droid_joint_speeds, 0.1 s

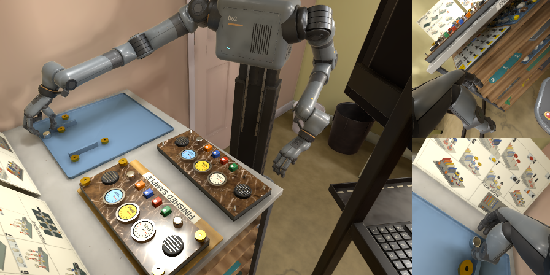R joints 29 55 -17 56 48 -50 17, 636 -618 924, -1 0 -100, 91 -41 -1, 40, tips 17 19 123, 26 75 124, 6 76 124, -13 40 67. L joints -52 17 -9 132 32 -47 -37, 252 251 783, 0 0 -100, -87 50 0, 80, tips 17 2 123, 28 -94 124, 6 -95 125, -17 -96 121. Torso joints 737. Base. Camera 1131 313 1533, -72 -35 -60, -44 90 1

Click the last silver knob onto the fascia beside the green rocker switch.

[0.00, 0.00, 0.00, 0.00, 0.00, 0.00, 0.00, 0.58, 0.000, 0.000, 0.000, 0.000, 0.000, 0.000, 0.000, 0.000, 0.000, 0.000, 0.000, 0.000, 0.00, 0.00, 0.00, 0.00, 0.00, 0.00, 0.00, 0.16, 0.000, 0.000, 0.000, 0.000, 0.000, 0.000, 0.000, 0.000, 0.000, 0.000, 0.000, 0.000, 0.000, 0.000, 0.000, 0.00]
